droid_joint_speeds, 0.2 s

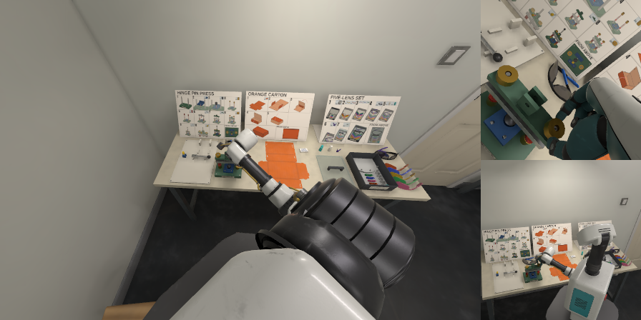R joints 6 24 100 6 -73 32, 468 -404 134, -1 0 -100, 89 -46 -1, 12, tips 14 27 124, 16 65 125, 6 43 73, -10 41 65, -21 39 59. Torso joints 454. Base. Head -41 51. Camera 47 -56 763, 47 -41 -78, -66 -75 0

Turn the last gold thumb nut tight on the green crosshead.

[0.49, -0.67, -0.58, -1.53, -0.82, 1.77, 1.00, -0.001, 0.025, -0.007, 0.002, -0.021, -0.005, 0.000, 0.001, -0.008, 0.000, 0.000, -0.007, 0.000, 0.000, -0.005, 0.000, 0.000, 0.000, 0.00, 0.00, 0.00]
